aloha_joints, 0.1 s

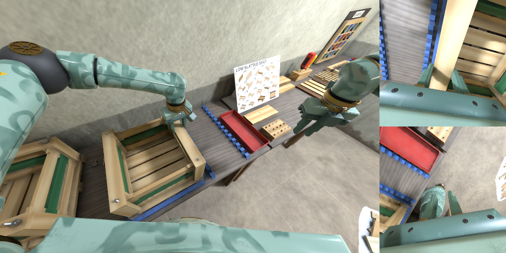R joints 96 73 -91 111 -125 111 15, 411 -376 1082, 0 0 -100, -22 -97 0, 26. L joints 102 19 -114 92 120 -81 125, 469 71 1001, 0 0 -100, -52 85 0, 43. Torso joints 401. Base. Camera 122 4 1433, 64 3 -77, 5 -100 0
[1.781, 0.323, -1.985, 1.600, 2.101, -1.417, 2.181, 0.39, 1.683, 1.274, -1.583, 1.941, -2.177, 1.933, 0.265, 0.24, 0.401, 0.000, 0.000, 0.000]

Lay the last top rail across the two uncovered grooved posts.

[1.781, 0.326, -1.986, 1.605, 2.099, -1.416, 2.182, 0.57, 1.683, 1.274, -1.583, 1.941, -2.177, 1.933, 0.266, 0.24, 0.401, 0.000, 0.000, 0.000]
